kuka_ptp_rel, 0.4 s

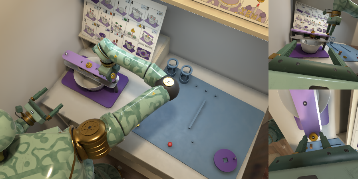R joints 70 72 -68 115 -134 112 -38, 402 -363 1008, 0 -1 -100, 68 -73 1, 42. L joints -3 3 -26 110 88 -42 116, 391 -64 979, 48 -88 4, -88 -48 -1, 110. Torso joints 375. Base. Camera -190 -333 2025, 43 -9 -90, -29 -96 -4

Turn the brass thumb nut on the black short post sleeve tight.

R: PTP_REL {A1 4.25, A2 0.40, A3 -4.87, A4 -0.34, A5 2.17, A6 -2.00, A7 -44.12}
